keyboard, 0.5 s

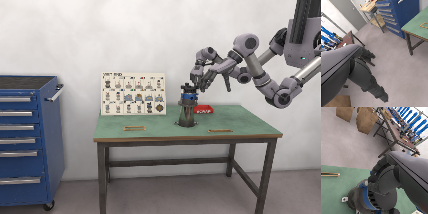R 268 367 1658, 0 100 0, -39 0 -92, 20, tips 16 29 124, 22 64 125, 5 64 125, -11 41 64, -27 37 58. L 245 240 1047, 0 100 0, 100 0 6, 96, tips 15 12 123, 26 -105 124, 5 -106 125, -16 -106 122, -40 -102 103. Base. Camera 653, 1 30 95, 100 -4 0

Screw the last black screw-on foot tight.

R> f1 s1 e49 x16 thumb -1 0 0 index 0 -1 0 middle 0 -1 0 ring 0 0 -5 little 0 0 -4
